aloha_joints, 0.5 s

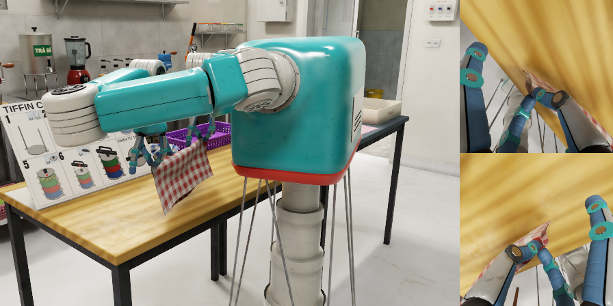R joints 79 37 -69 122 85 -94 -78, 326 -79 151, 1 -1 -100, -100 4 -1, 0, tips 0 -2 124, 75 0 122, 0 11 124, -76 0 122. L joints 66 53 -58 130 -96 98 85, 336 175 149, 0 -1 -100, 100 -5 0, 0, tips 0 3 123, 75 0 122, 0 -10 123, -80 0 120. Torso joints 426. Base. Camera -223 1017 469, 37 -88 -29, -92 -39 0
[1.146, 0.919, -1.005, 2.267, -1.675, 1.711, 1.475, 0.00, 0.000, 0.003, 0.123, 0.075, 0.000, 0.122, 0.000, -0.010, 0.123, -0.080, 0.000, 0.120, 1.385, 0.638, -1.203, 2.127, 1.488, -1.638, -1.355, 0.00, 0.000, -0.002, 0.124, 0.075, 0.000, 0.122, 0.000, 0.011, 0.124, -0.076, 0.000, 0.122, 0.426, 0.000, 0.000, 0.000]

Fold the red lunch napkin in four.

[1.077, 0.825, -1.106, 1.995, -1.841, 1.605, 1.291, 0.00, 0.000, -0.013, 0.114, 0.075, 0.000, 0.122, 0.000, 0.012, 0.110, -0.084, 0.000, 0.118, 1.288, 0.618, -1.295, 1.882, 1.352, -1.531, -1.611, 0.00, 0.000, 0.013, 0.114, 0.076, 0.000, 0.122, 0.000, -0.011, 0.110, -0.075, 0.000, 0.122, 0.426, 0.000, 0.000, 0.000]
